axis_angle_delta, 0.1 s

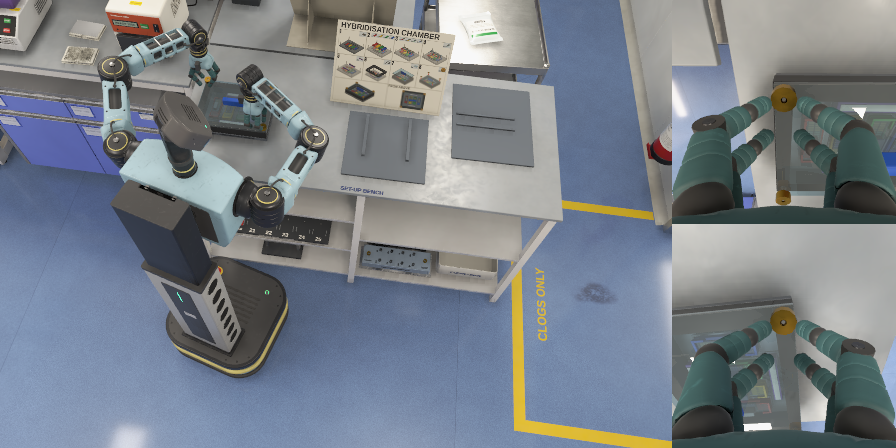R 473 26 90, 0 0 -100, -98 -18 0, 21, tips 19 -19 131, 19 19 131, -19 18 131, -19 -18 131. L 572 289 90, 0 0 -100, 27 -96 0, 22, tips 19 19 131, 19 -19 131, -19 -18 131, -19 18 131. Base. Camera -601 -697 1660, 45 17 -88, 40 -92 3

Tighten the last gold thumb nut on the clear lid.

right position: -1.0 -0.6 -0.1; rotation: 0.01 0.01 1.00 35.5; gripper: 2.1; thumb: 0.0 0.0 0.0; index: 0.0 0.0 0.0; middle: 0.0 0.0 0.0; ring: 0.0 0.0 0.0
left position: 0.6 -1.0 0.0; rotation: 0.00 0.00 1.00 35.5; thumb: 0.0 0.0 0.0; index: 0.0 0.0 0.0; middle: 0.0 0.0 0.0; ring: 0.0 0.0 0.0
base: 0.0 0.0 0.0
